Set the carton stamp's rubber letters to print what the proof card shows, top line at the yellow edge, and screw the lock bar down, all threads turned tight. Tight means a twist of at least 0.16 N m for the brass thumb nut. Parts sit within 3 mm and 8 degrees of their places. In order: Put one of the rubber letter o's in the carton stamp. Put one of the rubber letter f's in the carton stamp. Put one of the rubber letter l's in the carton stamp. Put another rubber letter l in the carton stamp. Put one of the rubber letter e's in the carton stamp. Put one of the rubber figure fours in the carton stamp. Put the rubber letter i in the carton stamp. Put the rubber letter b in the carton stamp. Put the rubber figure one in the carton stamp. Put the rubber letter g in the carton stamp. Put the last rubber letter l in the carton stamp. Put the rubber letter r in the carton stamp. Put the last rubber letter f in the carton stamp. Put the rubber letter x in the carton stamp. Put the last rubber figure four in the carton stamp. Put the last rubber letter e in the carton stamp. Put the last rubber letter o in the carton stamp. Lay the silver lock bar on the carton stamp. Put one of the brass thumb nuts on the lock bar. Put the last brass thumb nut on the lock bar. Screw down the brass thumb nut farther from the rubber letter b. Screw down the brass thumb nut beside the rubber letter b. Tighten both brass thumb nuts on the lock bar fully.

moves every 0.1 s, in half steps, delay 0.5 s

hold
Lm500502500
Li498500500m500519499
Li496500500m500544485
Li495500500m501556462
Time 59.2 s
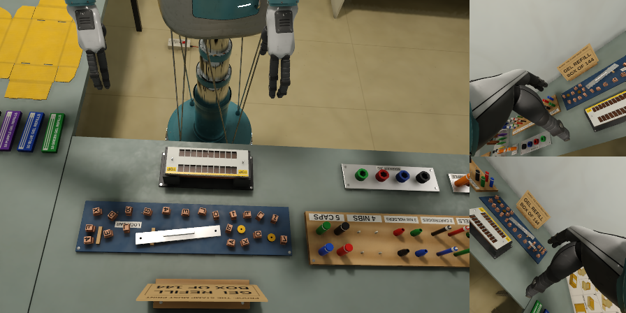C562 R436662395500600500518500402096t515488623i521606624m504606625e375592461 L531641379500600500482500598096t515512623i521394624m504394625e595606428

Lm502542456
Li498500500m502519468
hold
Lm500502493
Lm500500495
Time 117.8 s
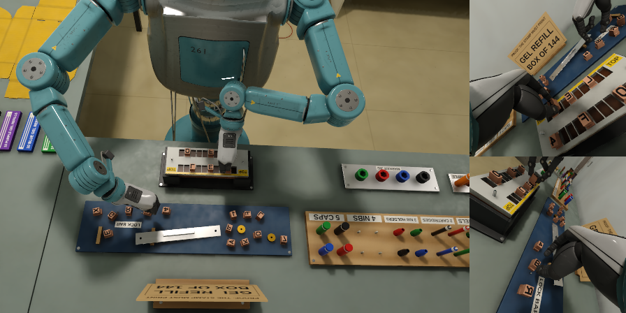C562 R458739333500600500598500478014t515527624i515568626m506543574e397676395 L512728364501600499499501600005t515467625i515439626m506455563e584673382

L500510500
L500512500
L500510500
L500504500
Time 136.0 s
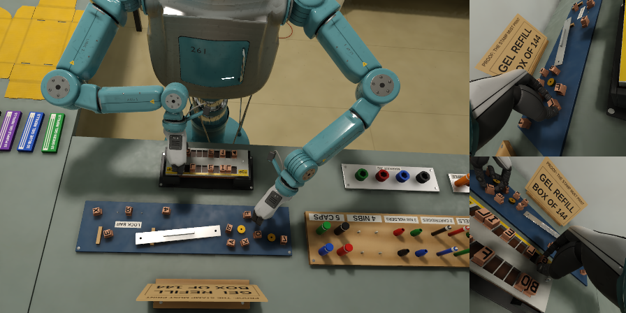C562 R481732364500600500498500400008t515530624i516562626m507544563e407687393 L542746332500600500562500579008t515469625i515436625m506456574e608669394

R406516423500502500500m500500502 L498448501500496500500t501491497i501508498m500500497e509470501
R401530421m500500502 L496428506500490500500m500500497e511462502
R406544423498502501500i499501500 L488416519500476500500m500500497
R415552431m500500502 L475416537500460500500m500500497
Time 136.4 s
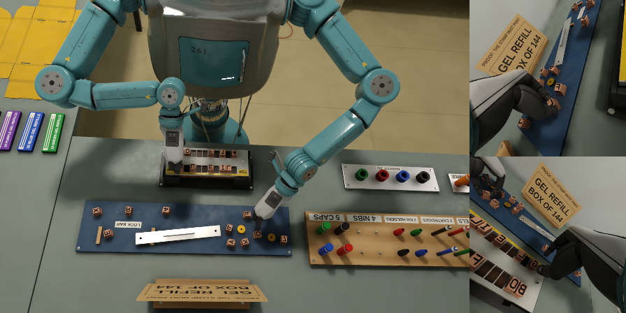C562 R478725362500600500498500400013t515527624i516567625m507544568e406683392 L542746333500600500562500579005t515467625i515437626m506456574e608669394

R433548445500502500500m500500502 L460436559500452500500
R449538459m499500502 L448462579500450500500m500500497
R470524475m499500502 L444484586500452500500e459512468
R482514485 L445496584498452501500e441518460
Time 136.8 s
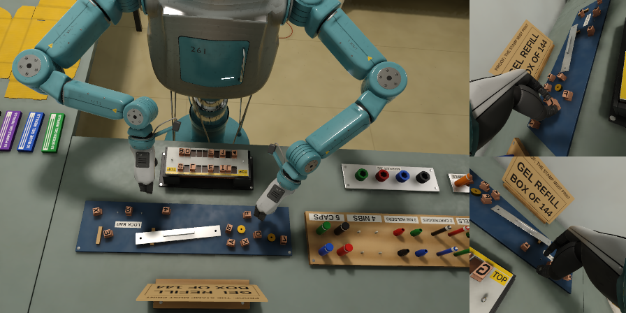C562 R459729346500600500497500400013t515527624i516567626m507544570e393678399 L541734333500600500557500582005t515466624i515438625m506456570e610664395

L452502573500460500500m500500497
R497502499498502501500m500500501 L462504559500470500500
Ri500499500 L473510542500482500500
L481512528
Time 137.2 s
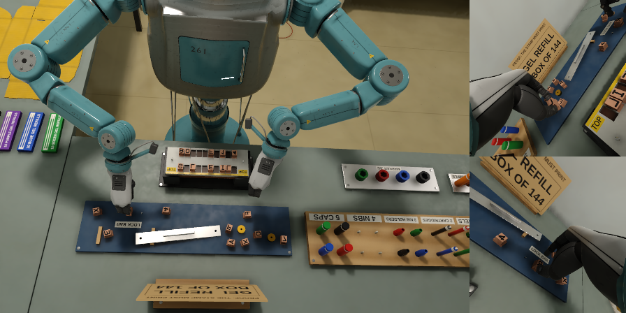C562 R446738335500600501496501400014t515527624i515568626m506544573e389679404 L532723347500600499527501596005t515466624i515438625m506456567e609662394

L491514516502498499500
L496512508
hold
hold
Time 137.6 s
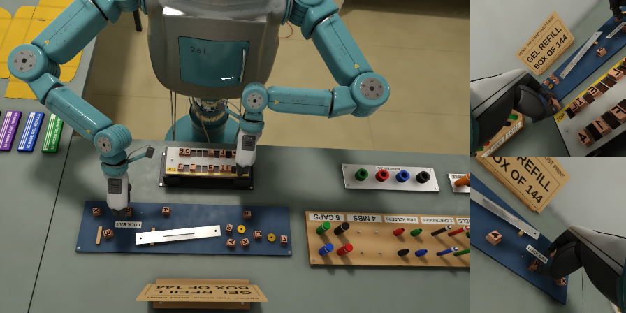C562 R444739334500600500495500400014t515527624i515568626m506543574e388679404 L523723361500600498501502600005t515466624i515438625m507456564e598667387

hold
hold
hold
L500502500
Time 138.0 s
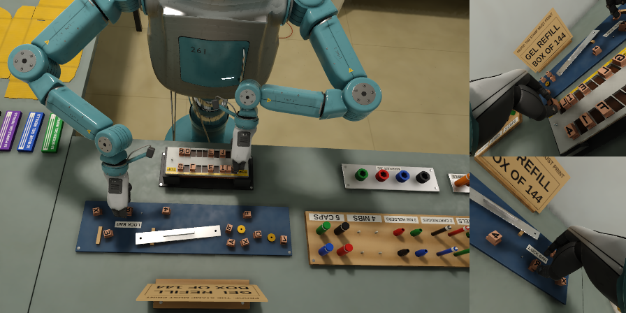C562 R444739334500600500495500400014t515527624i515567626m506543574e389679404 L521726364500600499499501600005t515466624i515438625m507456564e594670385

hold
L498506501
L498508501
L500510500
L500510500
L500510500
L500510500
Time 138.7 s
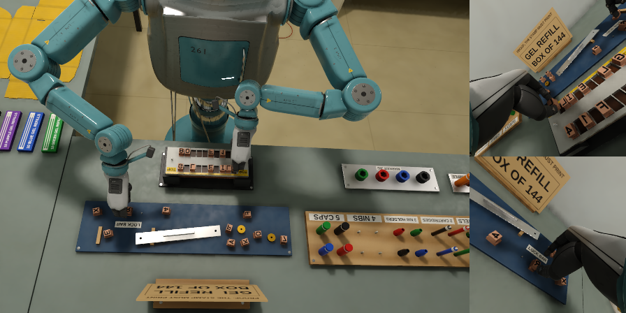C562 R444739334500600500495500400013t515527624i515567626m506543574e389679404 L521726364500600499499501600005t515466624i515438625m507456564e594670385

L500510500
L501512502
L501510502
L500510500e497498499
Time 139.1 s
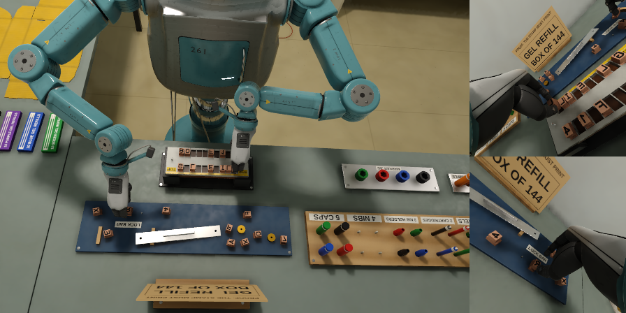C562 R444739334500600500495500400013t515527624i515567626m506543574e389679404 L521728364500600499499501600005t515466624i515438625m507456564e594671386

L499510498
L499510498
L500508500
hold
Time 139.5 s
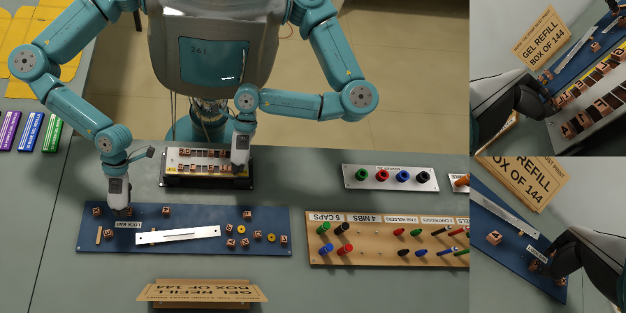C562 R444739334500600500495500400013t515527624i515567626m506543574e389679404 L521730364500600499499501600005t515466624i515438625m507456564e594672386

hold
hold
R500508500 Lt500496499i501504499
R502518499500498500500 L500502500t501500500i500501500
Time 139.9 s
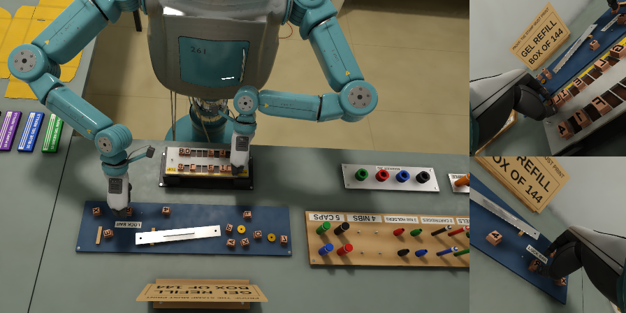C562 R444739334500600500495500400013t515527624i515567626m506543574e389679404 L521732364500600499499501600005t515466624i515438625m507456564e593673386

R503526501e504504499 Lt500501500i500499500
R501530502t500502500i500496500 Lt500502500i500498500
R500526500t500504500i500494500 L500498500t500502500i500497500
R500520500i500494500 L500494500t500499500i500501500
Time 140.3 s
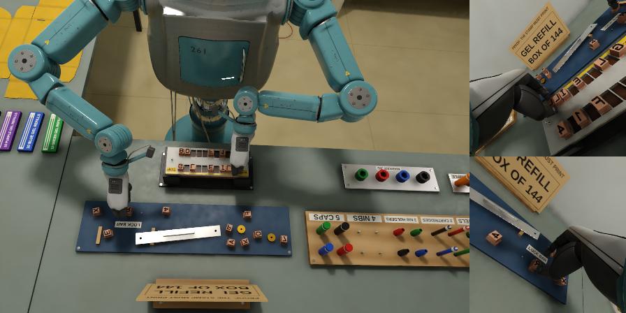C562 R444739334500600500495500400013t515527624i515567626m506543574e389679404 L521733364500600499499501600005t515466624i515438625m507456564e593673386

R500510500t500504500i501494500 L500484500t500504500i500497500m500500501
Rt500503500i501494500 L502474499500502500500m500500502
Rt501500500i500497499 L504464492500506500500m500503504
R500498500t501504499i501494498m500500499 L507462483500514500500t500502500m500501506
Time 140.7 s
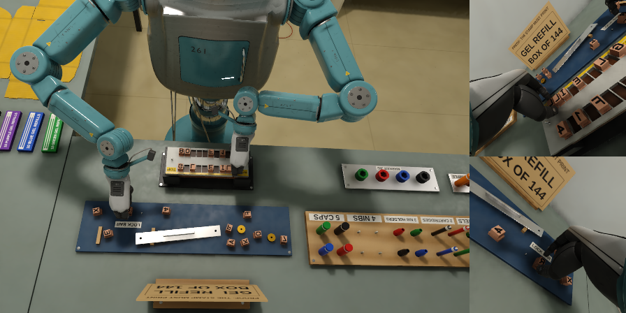C562 R444745334500600500496500400012t515528624i515566626m506543574e389681404 L521733364500600499499501600008t515469624i515436626m507456564e593673386

R500488500t501508498i501492497m500500497 L512476464500540500500
R502472499i501493498 L518496449502568499500t500501500m500500503e565462532
R503446501t500509498i501493498m500500497 L522510439502584499500m500500502e564462534
R505426502m500500497 L524518438502588499500m500500502e546462526
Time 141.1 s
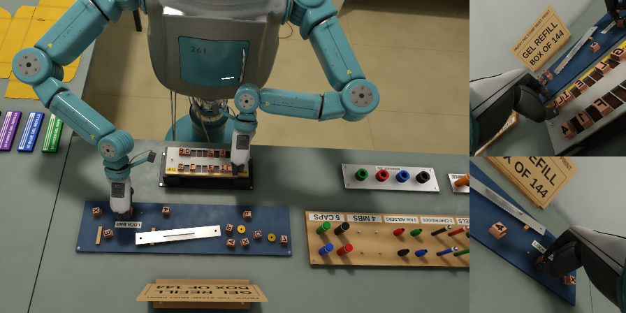C562 R444746334500600500496500400007t515530624i516560626m506544574e390682404 L521729364500600499500501600012t515472624i515433626m507456565e594671386

R516426509m500500497 L521520446501578502500m500500502e521462511
R531436516t501508498i501492498m500500497 L516520456499562503500m500500502e502468499
R540444522500498500500 L514520463499554503500
R546456526m500500497 L513522465500552500500m500499502
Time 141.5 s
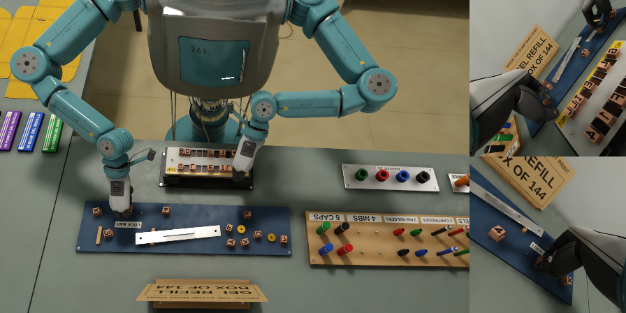C562 R445742334500600500496500400006t515531624i516559625m506544572e389681404 L524725356500600500534500594013t515473624i515433626m507458570e602665389

R556474531500498500500 L511522466499552498500
R566488536 L510524469499552498500e482554492
R574494541500498500500m500500497e540508469 L511524471500552500500e478570493
R591498550e556514461 L509528473501548502500
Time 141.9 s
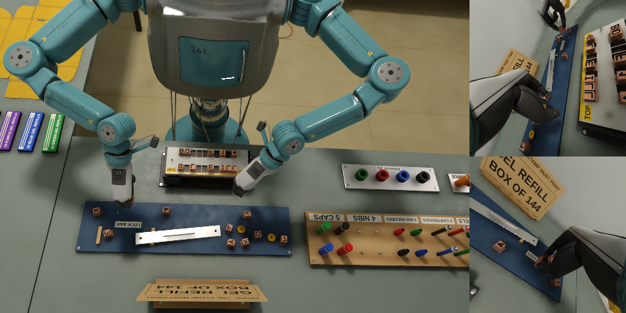C562 R449728336500600499496499400006t515531624i516559626m506544568e388676403 L528729346500600500577500564013t515473624i515433626m507458572e608657392

R607498559500498500500e575520456 L508524476498540501500
R612500563500496500500m500501498e590526455 L506520481498524501500
R607502561e595524461 L506512487500510500500
R591504552e587522470
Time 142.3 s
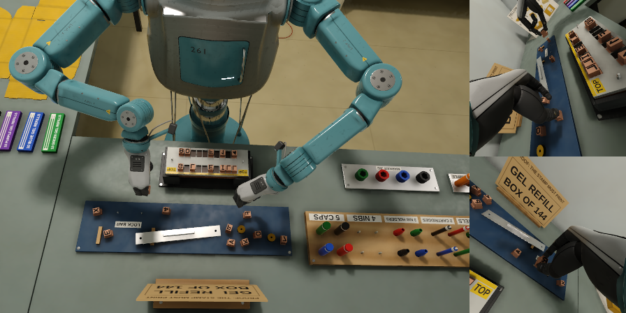C562 R461723343500600499498499400006t515531624i516559626m506544566e393676398 L530734338501600500595499532014t515473624i515433626m507457574e604661389

R572504540
R550508527
R531512516 L499500498
R516512509499498498500
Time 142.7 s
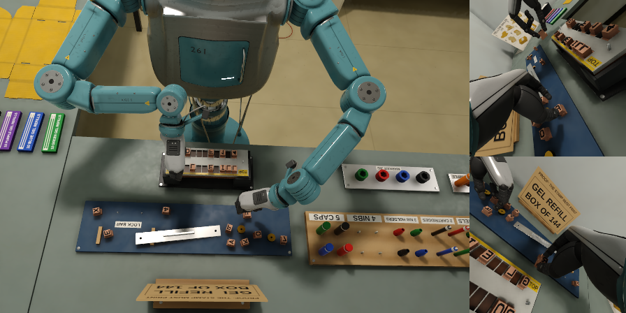C562 R483722356500600499500499400006t515531624i516559626m506545563e408679389 L532739334499600500600500509014t515473624i515433626m507457574e597670387

R506510504
R501506502
hold
hold
